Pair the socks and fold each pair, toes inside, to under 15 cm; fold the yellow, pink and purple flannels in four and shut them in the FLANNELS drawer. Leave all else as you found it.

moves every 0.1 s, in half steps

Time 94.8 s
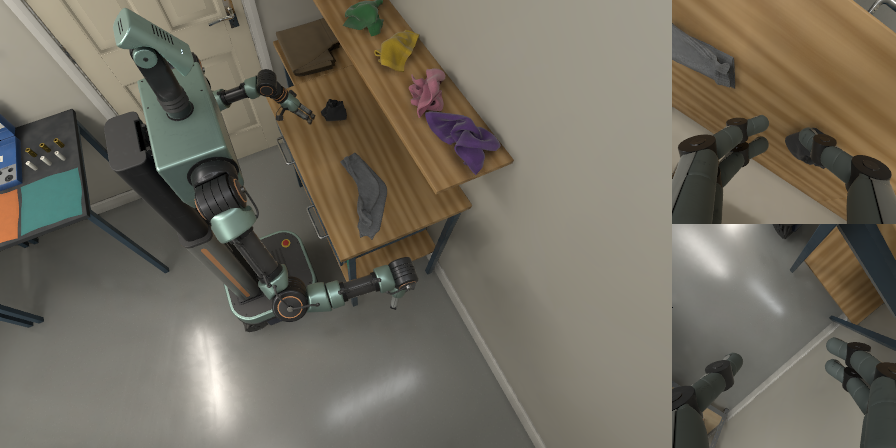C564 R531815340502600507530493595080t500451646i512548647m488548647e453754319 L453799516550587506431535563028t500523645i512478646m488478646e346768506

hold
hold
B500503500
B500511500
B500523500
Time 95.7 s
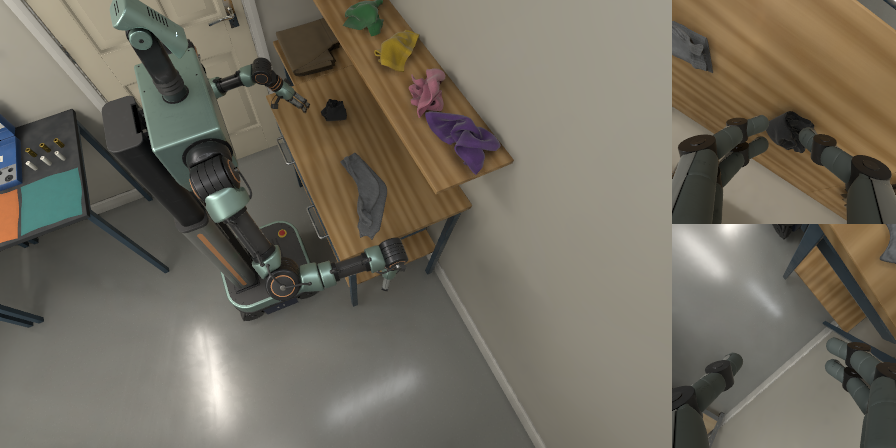C564 R524815358502600507530493595080t500451646i512548647m488548647e445754337 L446799534549587506431535563028t500523645i512478646m488478646e339767525

B500563499
B500567500
B499569500
B499567500
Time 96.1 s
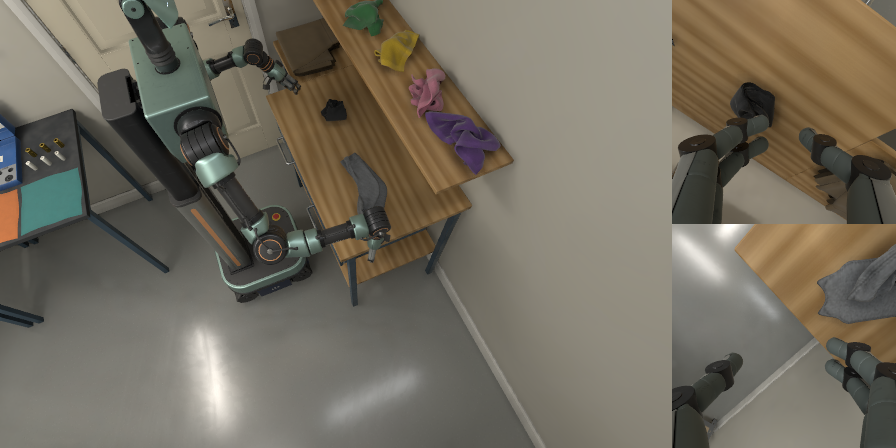C564 R514815383502600507530493595080t500451646i512548647m488548647e435754362 L435800560549587506431535563028t500523645i512478646m488478646e329768550

B500565499
B500557499
B500551500
B500542500
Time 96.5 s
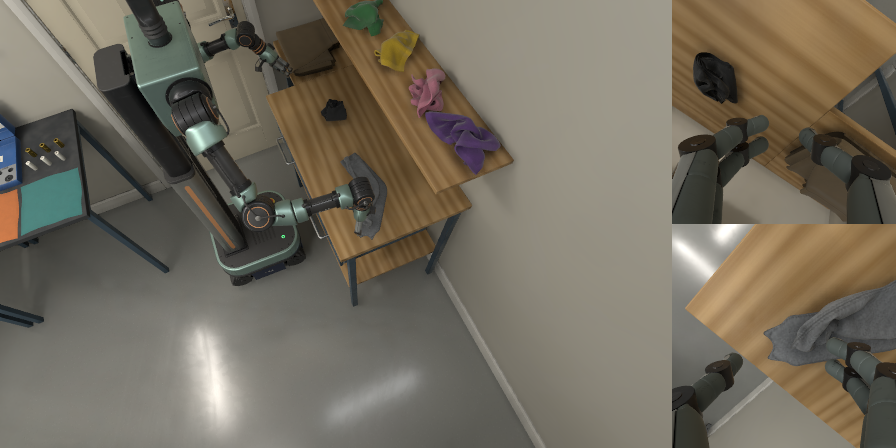C564 R504814408502600506531493595080t500451646i512548647m488548647e426754386 L426800584550587505431536563028t500523645i512478646m488478646e320768574

B500534500
B500523500
B500511500
hold
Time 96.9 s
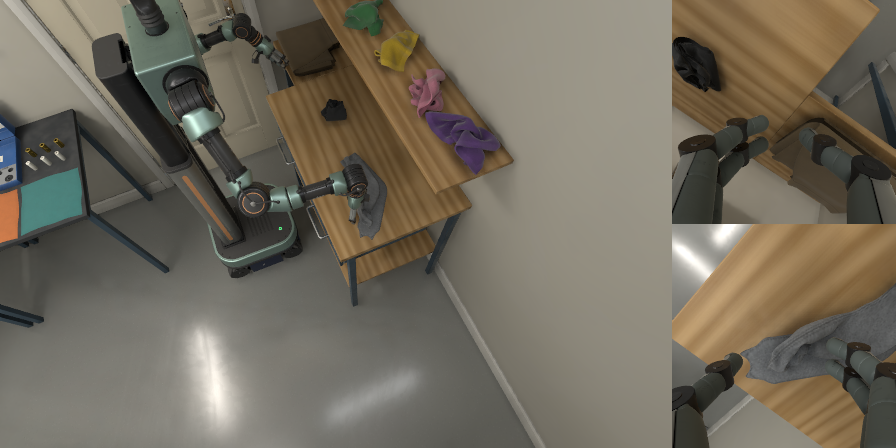C564 R500814418502600506531493595080t500451646i512548647m488548647e422754396 L422800594550587505431536563028t500523645i512478646m488478646e316768584

hold
hold
hold
hold
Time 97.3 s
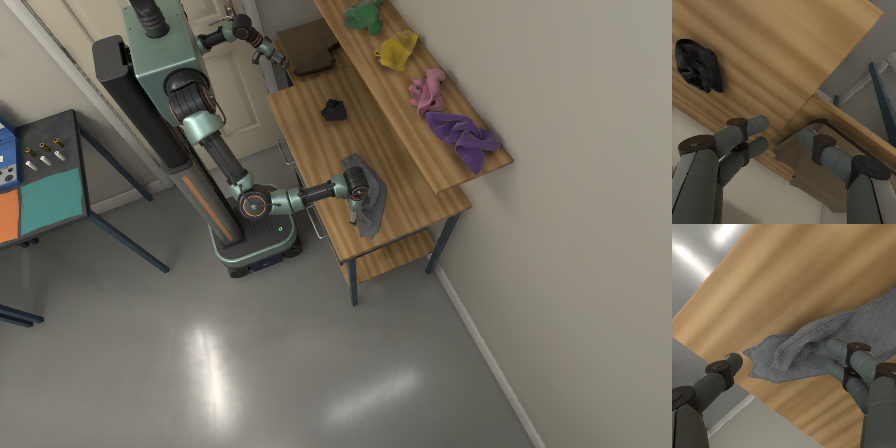C564 R501815416502600507531493595080t500451646i512548647m488548647e422754395 L423799592549587506431535564028t500523645i512478646m488478646e316768584

hold
hold
L498498499
hold
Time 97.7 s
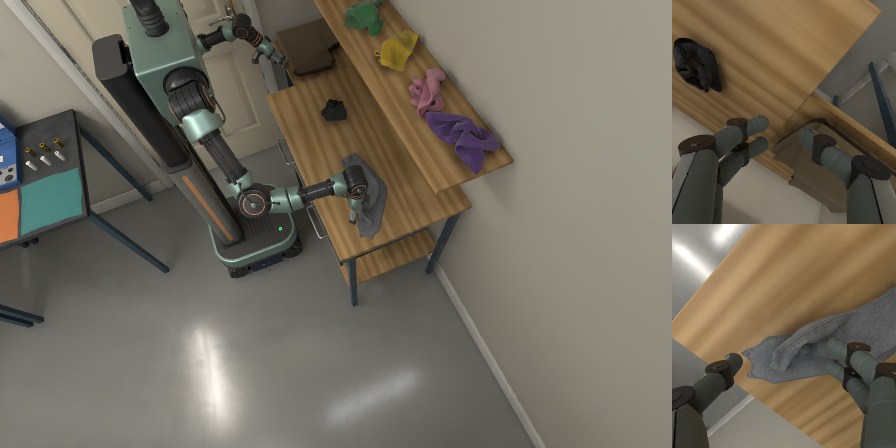C564 R501814417502600507531493595080t500451646i512548647m488548647e422754396 L422799593550587505431535564028t500523645i512478646m488478646e316768584

hold
R509512493500496500500t500504500i500496500m500496500
R519528484500490500500t500507500i500495500
R525536480500488500500t500503500i500497500m500498500
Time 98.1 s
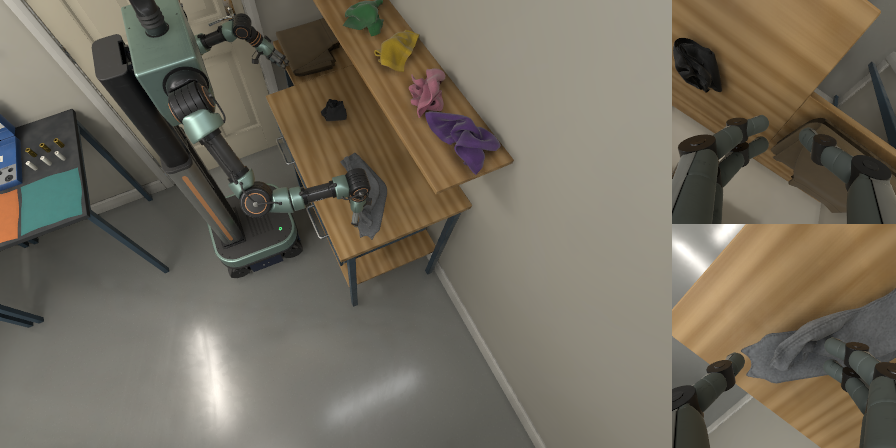C564 R503818415501600507528493596074t500455646i512545647m488546647e424755398 L422799593550587505431535564028t500523645i512478646m488478646e316767584

R526536478498488499500t500504500i500496500m500496500
R526534478499490497500t500499500i500499500m500499500
R522534481501490498500
R513528488
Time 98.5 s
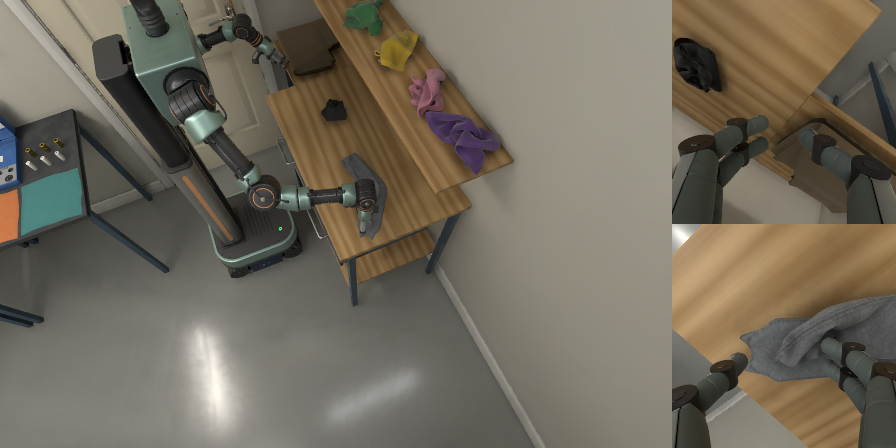C564 R509826410501600507520492598070t500456646i512543647m488544647e429755404 L422799593550587505431535564028t500523645i512478646m488478646e316767584

R506520496498496499500
R503516499
R501516498
R500514500
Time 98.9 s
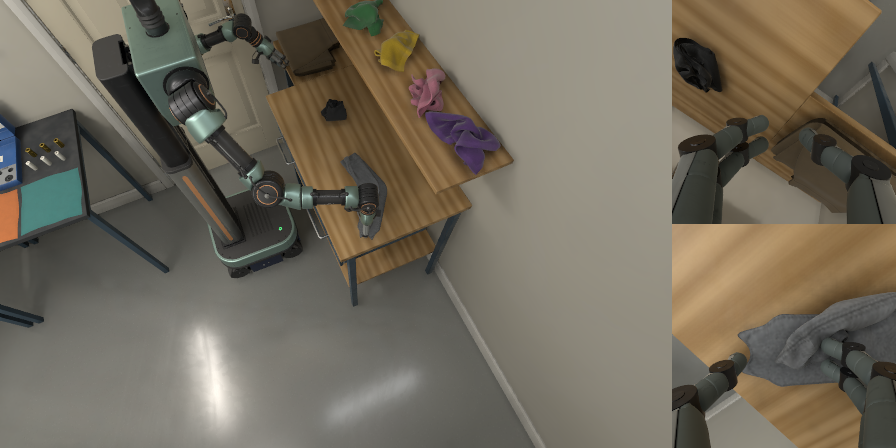C564 R510830409501600507518493598071t500455646i512543647m488544647e431756407 L422799593550587505431535564028t500523645i512478646m488478646e316767584

R499512502
R497512501
R498510499
R498506499
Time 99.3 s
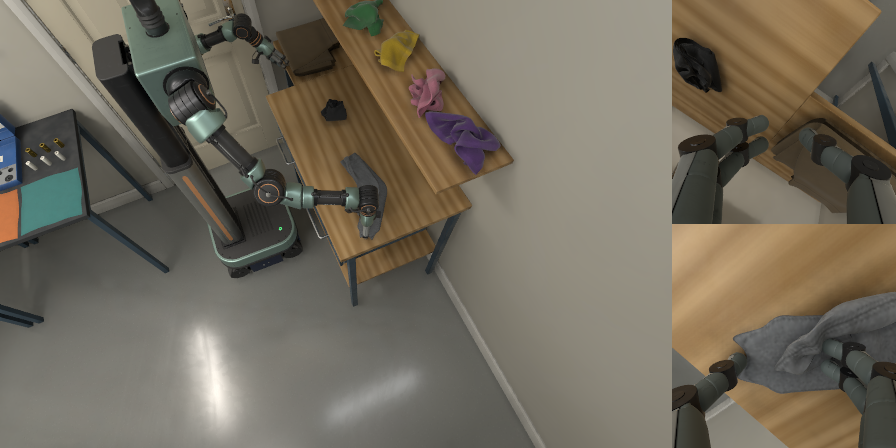C564 R510833410501600507518493598071t500455646i512543647m488544647e432756409 L422799593550587505431535564028t500523645i512478646m488478646e316767584

hold
Ri500501500
hold
Rt500504500i500496500m500496500
R497502501t500505500i500495500m500495500
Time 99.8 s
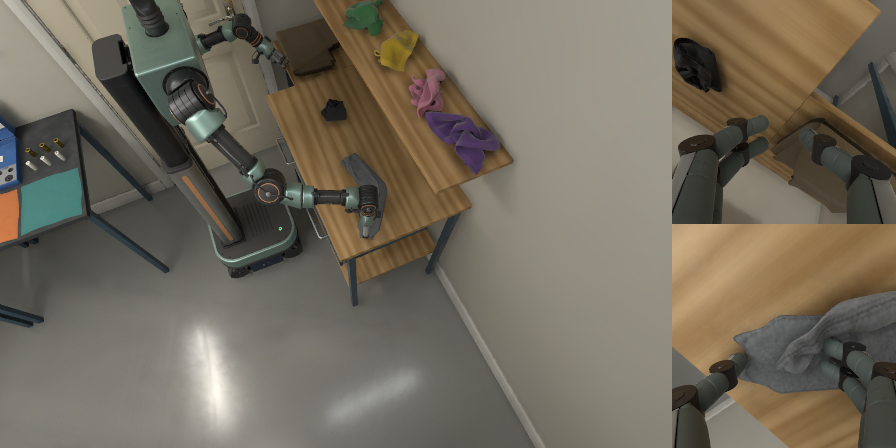C564 R510833410501600506518494598069t500456645i512543646m488542647e432756409 L422800593550587505431535564028t500523645i512478646m488478646e316767584

R498502506i500495500
R499504508t500505500i500495500m500495500
R499504508t500505500i500495500m500495500
R499504508t500505500i500495500m500495500
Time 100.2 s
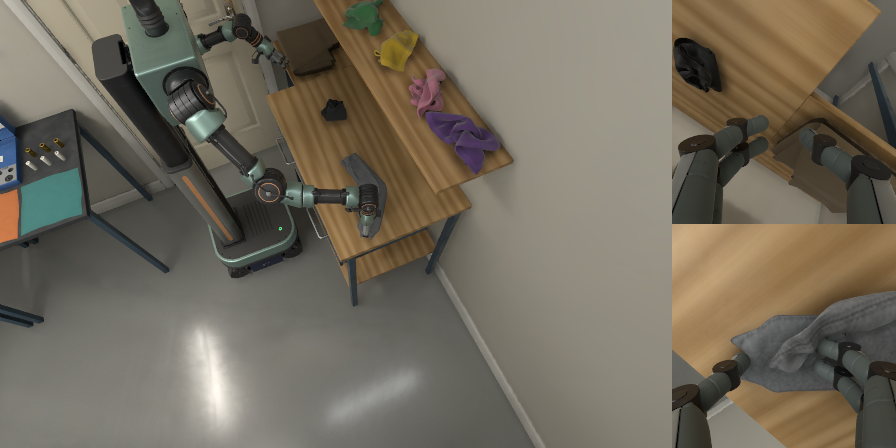C564 R510833411501600506518494598061t500459645i512538646m488537647e432756409 L422799593550587505431535564028t500523645i512478646m488478646e316768584

R499504508t500505500i500495500m500495500
R499504508t500505500i500495500m500495500
R499504508t500505500i500495500m500495499
R499504508t500505500i500495500m500494499
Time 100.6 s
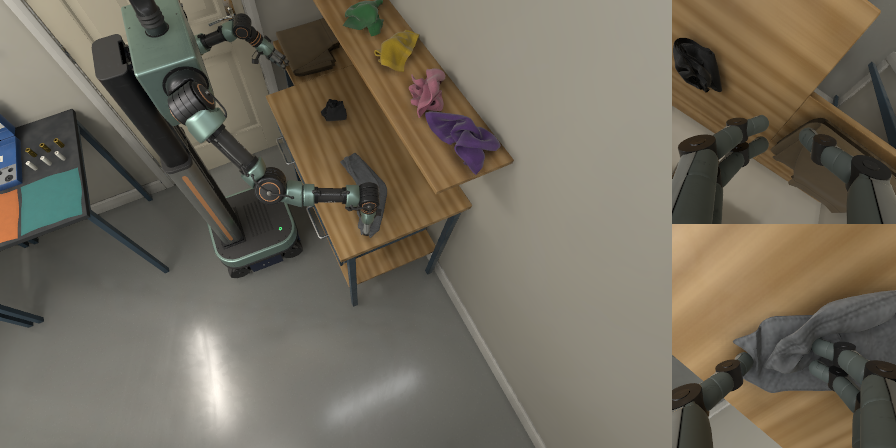C564 R511833412501600506518494598053t500462645i512534646m488531646e432757410 L422799593550587505431535564028t500523645i512478646m488478646e316768584

R498504510t500505500i500495500m500495500
R498504510t500505500m500496500
R499504508t500505500i500496500m500496500
R499504508t500505500i500496501m500495500
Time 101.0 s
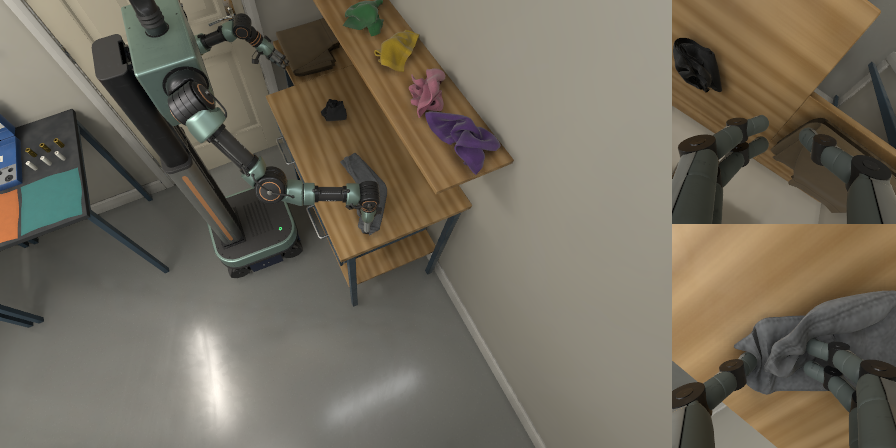C564 R511833413501600506518494598044t500466645i512528646m488526646e433757411 L422799593550587505431535564028t500523645i512478646m488478646e316768584

R499504508t500505500i500496501
R499504508t500505500i500496501m500496500
R497504507t500505500i500496500m500495500
R497504507t500505500i500496500
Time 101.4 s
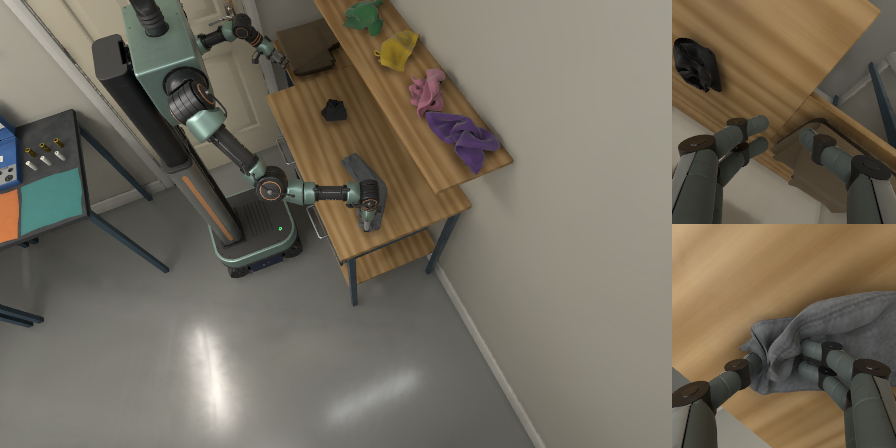C564 R511833415501600506518493598034t500471646i512523646m488521646e433757412 L422799593550587505431535564028t500523645i512478646m488478646e316768584

R498504506t500505500i500496500m500496500
R499504508t500505500m500496500
R499506508t500505500i500497501m500496500
R497506507t500505500i500497501m500496500
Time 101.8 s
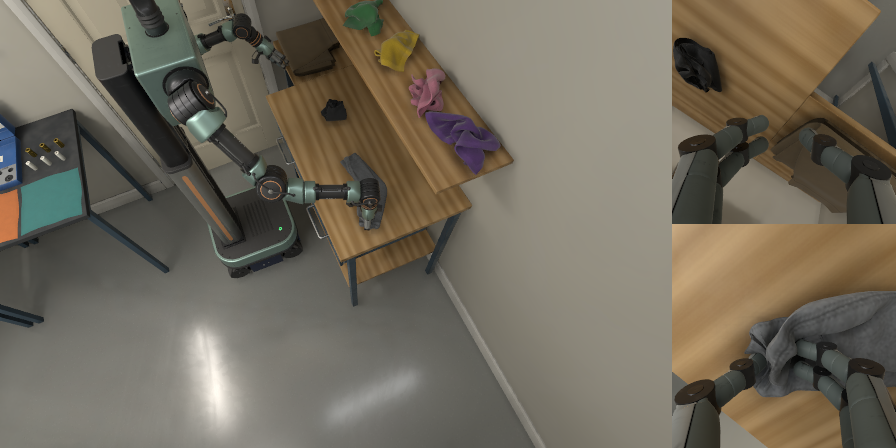C564 R511833416501600507518493598024t500476646i512518646m488516646e433757413 L422799593550587505431535564028t500523645i512478646m488478646e316767584

R497504507t500505500i500497501m500496500
R498506506t500505500i500497501m500496500
R500506506t500505500i500497501m500496500
R498506506t500505500i500497501m500496500
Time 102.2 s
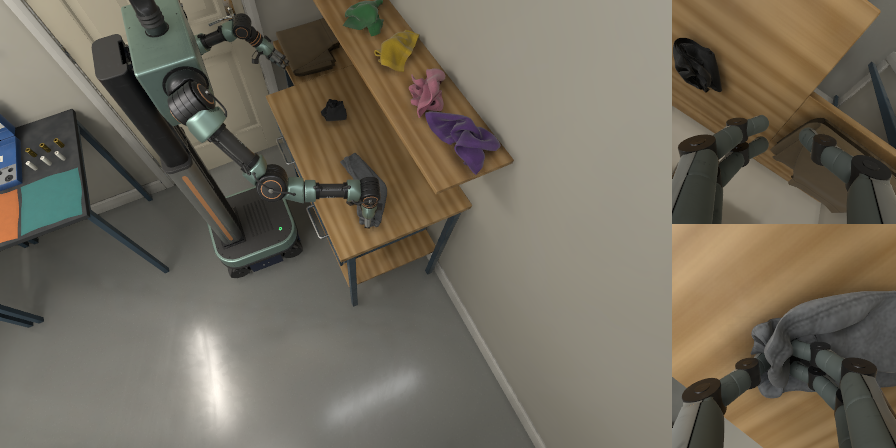C564 R512833418501600507518493598014t500481646i512512645m488511646e433758413 L422799593550587505431535564028t500523645i512478646m488478646e316767584

R498506506t500506500i500497501m500496500
Rt500506500i500497501m500496500
Rt500506499i500497501m500495500
R497506501t500507499i500497501m500495500
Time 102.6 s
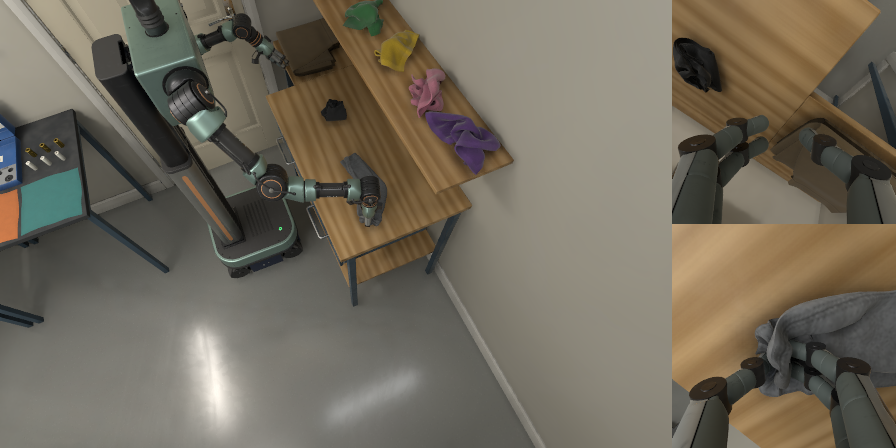C564 R512833418501600507518493598007t500485646i512509646m488508647e433758414 L422799593550587505431535564028t500523645i512478646m488478646e316768584

Rt500505499i500502501m500494500
Rt500502499m500493499
Rm500493499
Rt500511496i500495499m500492496
Rt500520492i500489496m500487493
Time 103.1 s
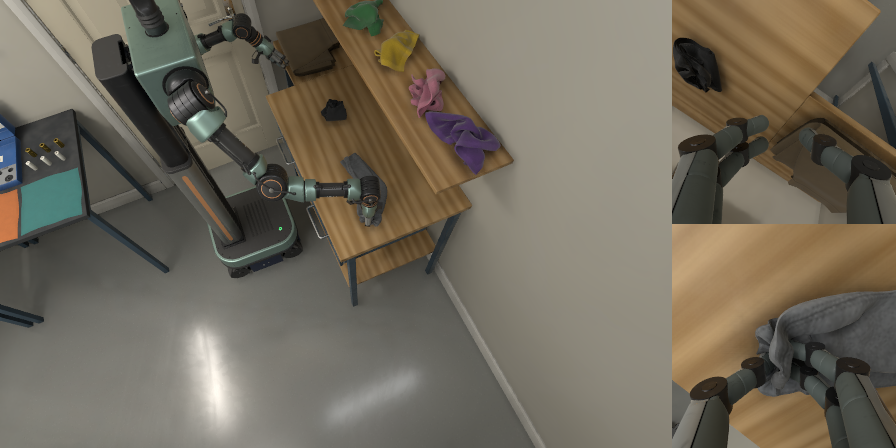C564 R512833419501600507518493598004t500486646i512508645m488505647e433758414 L422799593550587505431535564028t500523645i512478646m488478646e316768584

Rt500526487i500484493m500482490
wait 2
Rt500523488
R495496502
R496482509496498499500
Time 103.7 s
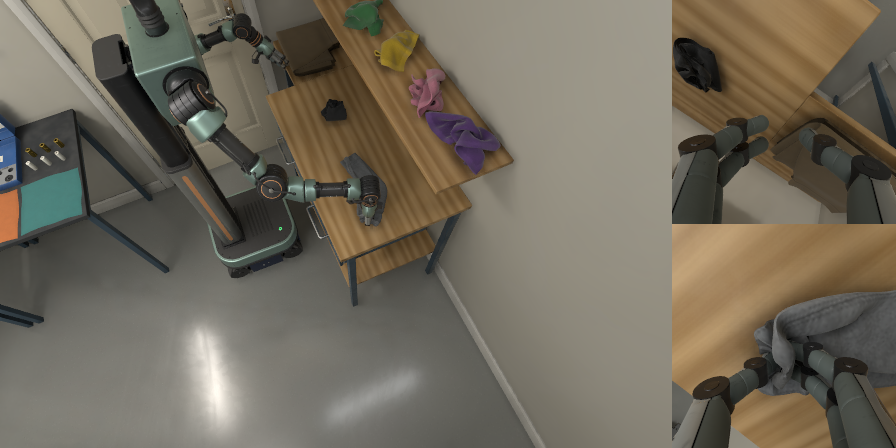C564 R512832419501600506518493598001t500487646i512506645m488506647e433758414 L422800593550587505431535564028t500523645i512478646m488478646e316768584

R496468516494496498500
R496460520494496498500
R495458524494494498500
R494460532494490493500
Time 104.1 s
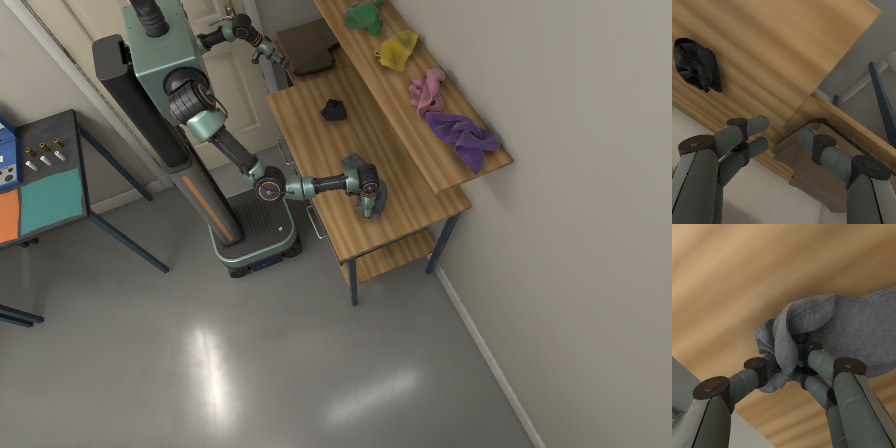C564 R511825423503600502514497599001t500487646i512506645m488506647e431759413 L422799593550587505431535564028t500523645i512478646m488478646e316767584

R494464538495488492500
R494466538495488490500
R494466538495488490500
R494464538495488490500
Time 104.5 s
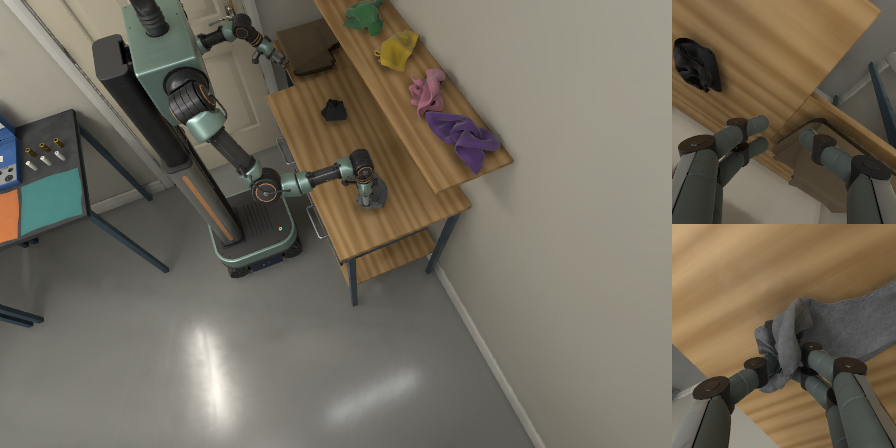C564 R511817432511599499505500600001t500488646i512506645m488505647e427762414 L422799593550587505431535564028t500523645i512478646m488478646e316767584

R495466541493486491500
R493472546490484492500
R493474551490482494500
R493476551489482496500
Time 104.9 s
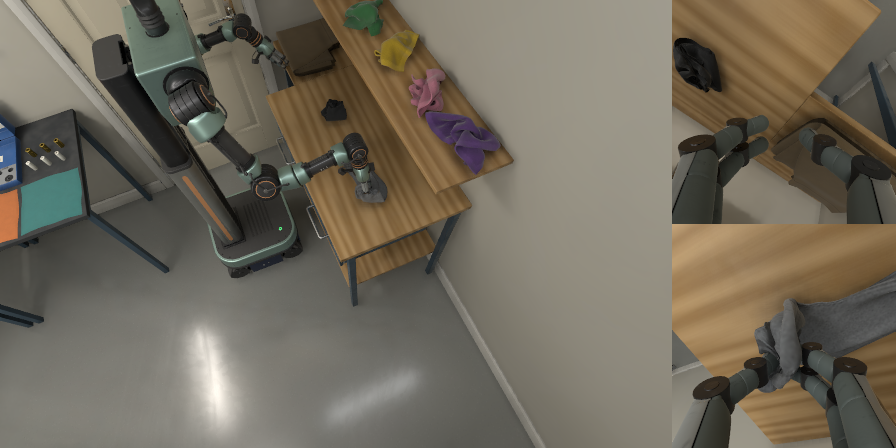C564 R510812441517598494493507600001t500488646i512506645m488505647e425766419 L422799593550587505431535564028t500523645i512478646m488478646e316767584

R494476549487482495500
R491478550487482495500
R492486548487482495500
R493500546484480498500
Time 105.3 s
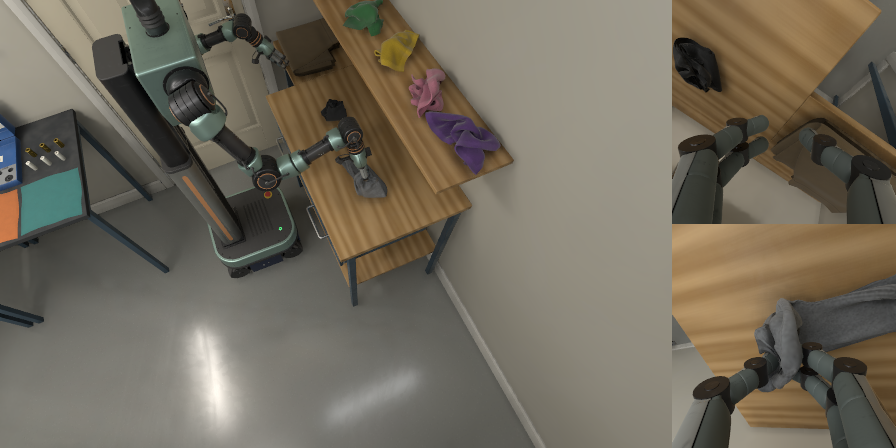C564 R509808451521597487481517597001t500488646i512506645m488505647e424769431 L422799593550587505431535564028t500523645i512478646m488478646e316767584

R491510546481480499500
R491514546478482500500
R492516544478482500500
R491516546480482501500
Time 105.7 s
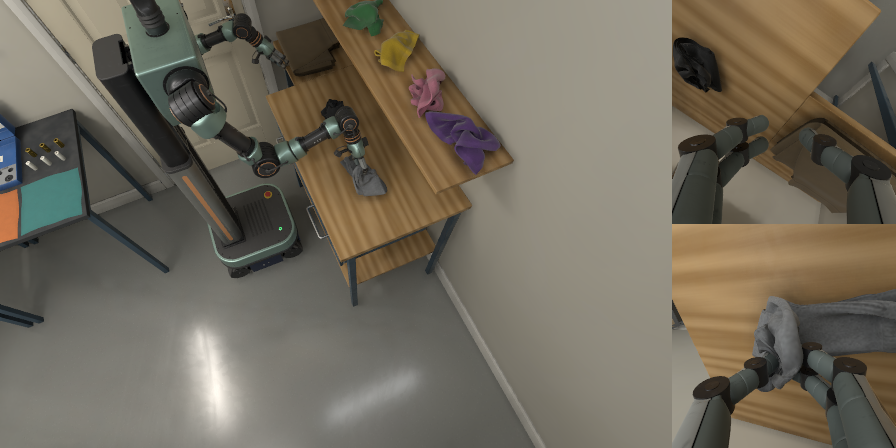C564 R507812461523594475468531589001t500488646i512506645m488505647e421772446 L422800593550587505431535564028t500523645i512478646m488478646e316767584

R490516543482484502500
R490520537485486501500
R491522533485490501500
R490524531486492503500
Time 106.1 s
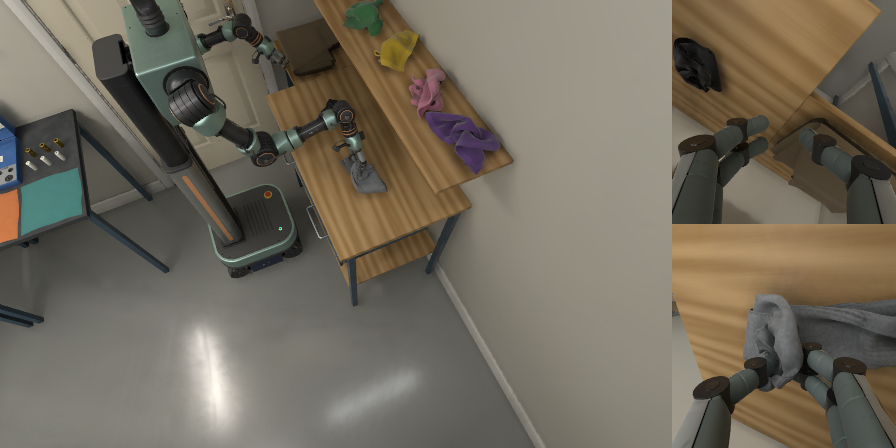C564 R506816469525591467460541582000t500488646i512505645m488505647e418772457 L422799593550587505431535564028t500523645i512478646m488478646e316767584

R490524532486492503500
R490524532487490501500
R491524529489492502500
R491526522491494501500
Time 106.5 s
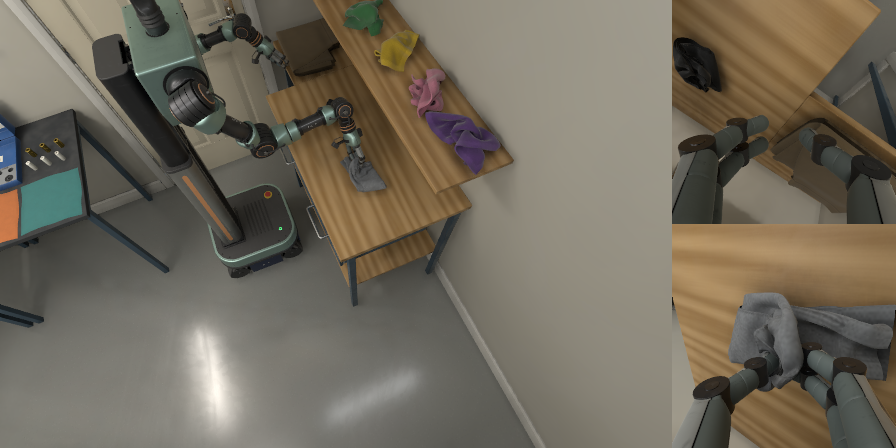C564 R504822475525588460454547575000t500488646i512505645m488505647e416770465 L422800593550587505431535564028t500523645i512478646m488478646e316767584

R491528518494496500500
R492528516496496499500
R496520511498496499500
R496510505
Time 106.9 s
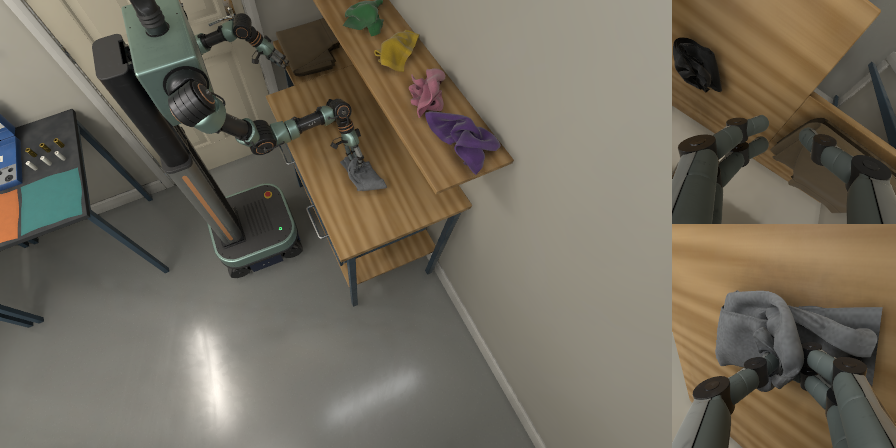C564 R503827478527587458452550572000t500488646i512505645m488505647e416769468 L422800593550587505431535564028t500523645i512478646m488478646e316767584

R498500499
hold
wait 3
R500498496
hold
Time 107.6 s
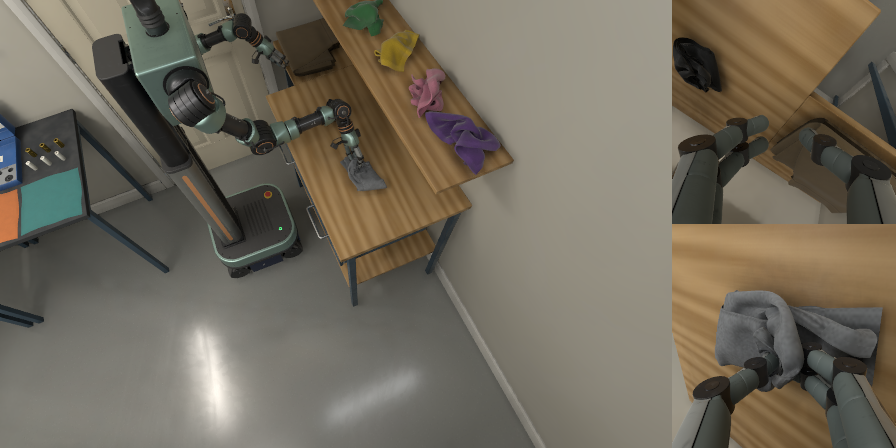C564 R503827478527587458452550572000t500488646i512505645m488505647e416769468 L422800593550587505431535564028t500523645i512478646m488478646e316767584

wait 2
Rt500520490i500490496m500486493
Rt500506495i500502499m500500497
Rt500491499i500516502m500516500
Rt500485500i500520502m500518500
Rt500484501i500520502m500520501
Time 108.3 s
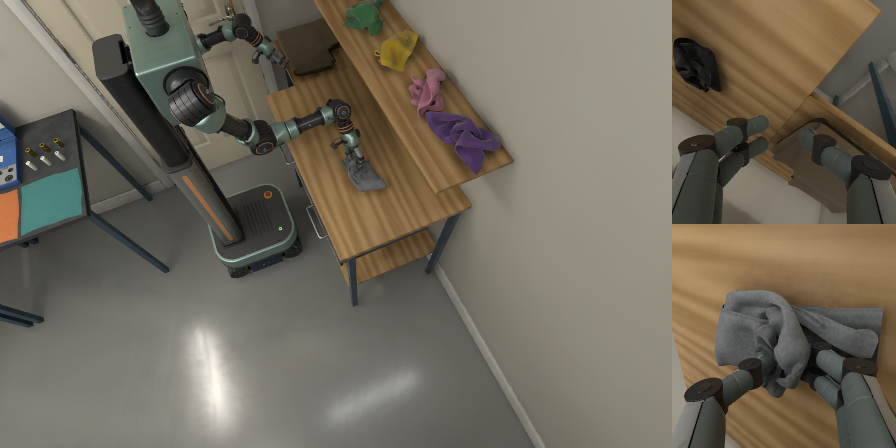C564 R503827478527587458452550572019t500481645i512517646m488516646e416769468 L422800593550587505431535564028t500523645i512478646m488478646e316767584

Rt500491501i500510501m500511501
Rt500497500i500503500m500505500
hold
Rt500501500
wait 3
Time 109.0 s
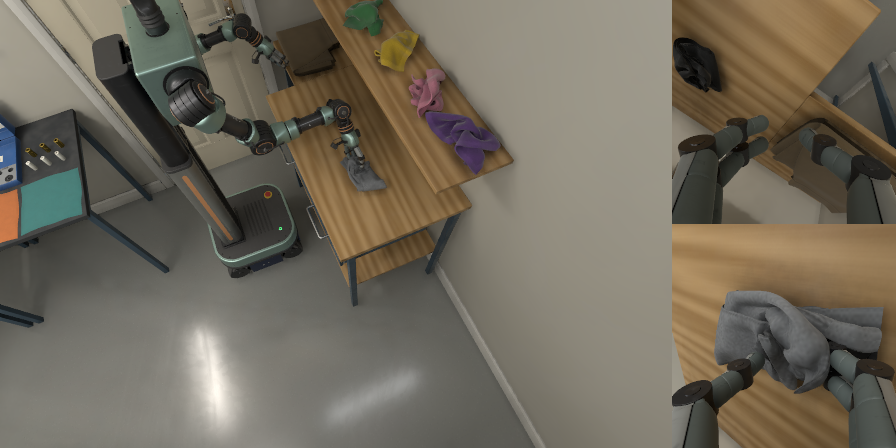C564 R503827478527587458452550572037t500473645i512527647m488527647e416769468 L422800593550587505431535564028t500523645i512478646m488478646e316767584

R494488504507500505500t500495500i500504500m500504500
R489478513512500507500
R485472518515500510500t500496500
R483476521517500511500
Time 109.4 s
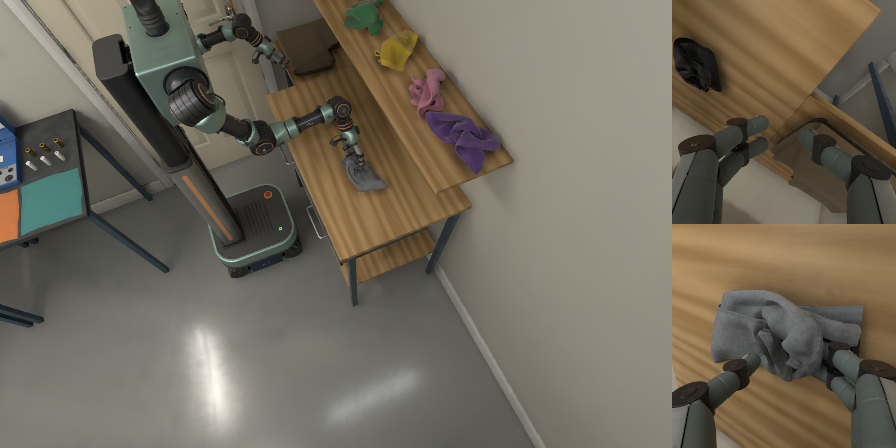C564 R501824481523591464450542576045t500469645i512530647m488530647e415769468 L422800593550587505431535564028t500523645i512478646m488478646e316767584

R484486526521500512500
R482498530524500516500
R482502530528500517500
R484504524528500517500
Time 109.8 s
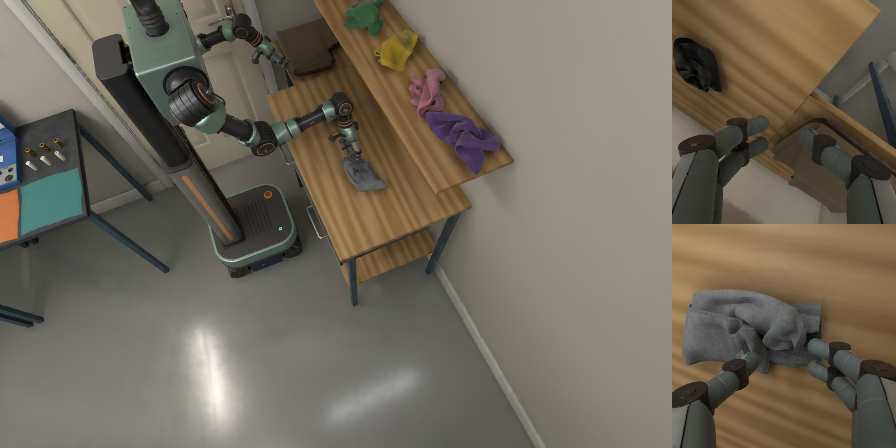C564 R497823487513597480446524581045t500468645i512531647m488531647e417769466 L422800593550587505431535564028t500523645i512478646m488478646e316767584

R483504521528500517500
R485504518526500516500
R491500512515500510500
hold
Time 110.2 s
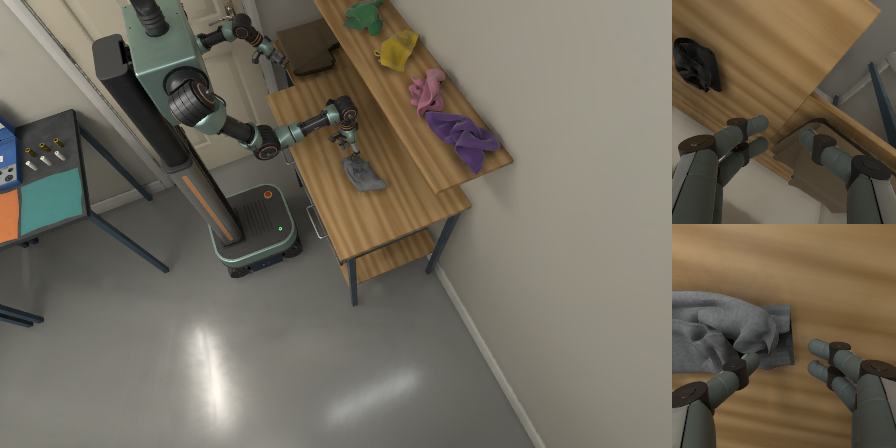C564 R494824492502600496445504583045t500468645i512531647m488531647e420769463 L422799593550587505431535564028t500523645i512478646m488478646e316767584

R498498499502500501500
hold
hold
R501500487
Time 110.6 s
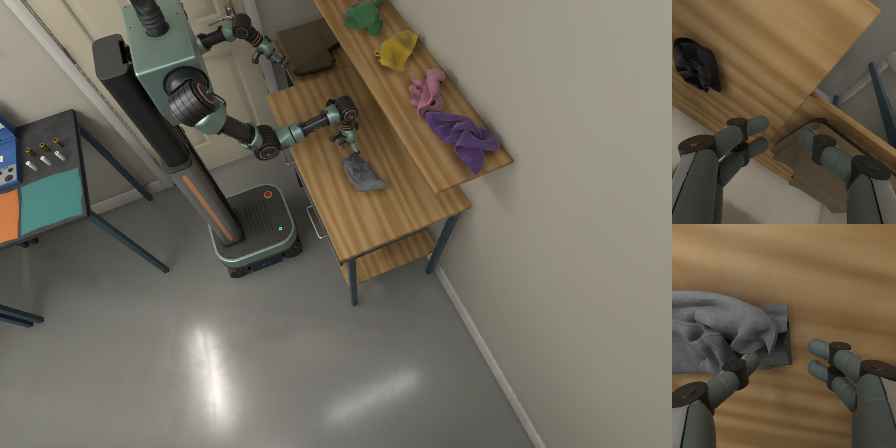C564 R494824492502600497445503583045t500468645i512531647m488531647e420769462 L422800593550587505431535564028t500523645i512478646m488478646e316767584

R501502475
R502502468
R503502471
R502506479
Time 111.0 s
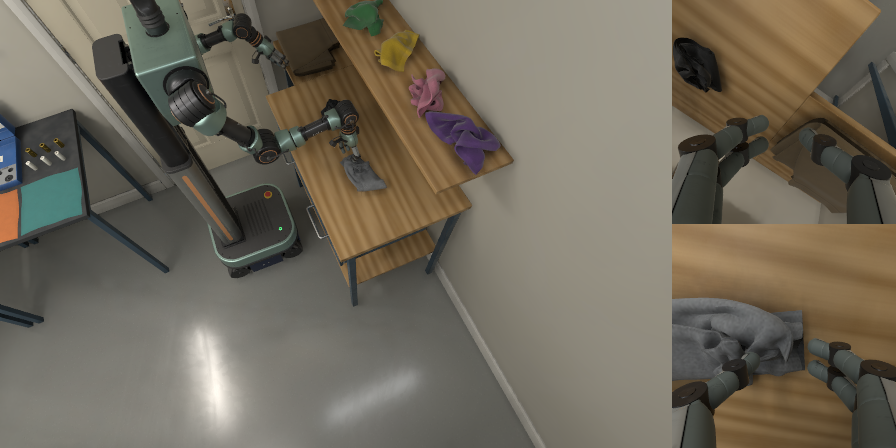C564 R495824487502600497445503583045t500468645i512531647m488531647e420770458 L422800593550587505431535564028t500523645i512478646m488478646e316767584

R499512491
R499514497
R501514498
R501512498
